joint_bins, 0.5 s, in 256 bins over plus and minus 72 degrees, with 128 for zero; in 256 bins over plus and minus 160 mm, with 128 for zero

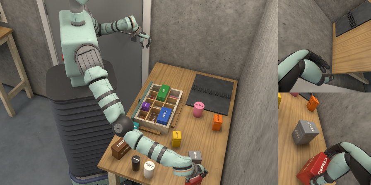R joints 17 50 27 43 89 -78 -41, 399 -659 63, 0 0 -100, 98 17 0, 57, tips 13 1 105, 18 71 105, 3 72 105. L joints 17 42 -18 131 63 -113 79, 409 236 187, 0 0 -100, -100 0 0, 13, tips 13 -26 105, 18 -52 106, 3 -52 105. Torso joints 344. Base. Camera 1 -1186 1136, 19 71 -68, 97 -25 1

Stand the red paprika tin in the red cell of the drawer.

122 132 129 144 133 118 144 136 128 128 128 128 128 128 128 128 128 128 128 128 128 128 128 128 43 128 128 128 128 128 128 128 128 128 128 128 128 128
